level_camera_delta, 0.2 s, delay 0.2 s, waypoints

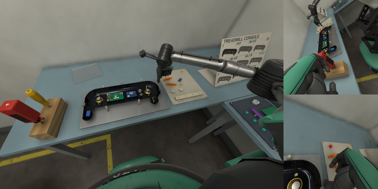R 119 418 451, -2 100 -8, 41 9 91, 19, tips 15 23 124, 15 71 125, 6 44 74, -10 41 66, -21 39 59. L -521 293 96, 0 100 -1, -87 0 -49, 16, tips 17 -25 107, 17 -68 108, 6 -43 74, -10 -41 66, -21 -39 59. Base. Head -15 47. Camera 515, 2 79 62, 100 -2 0

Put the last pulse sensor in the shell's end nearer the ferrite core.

R588500545505516498499t500500500i500500500m500501499r500500499l500500500 L500500500500500500501t500500500i500500501m500500500r500500500l500500500 B500500500 E502500
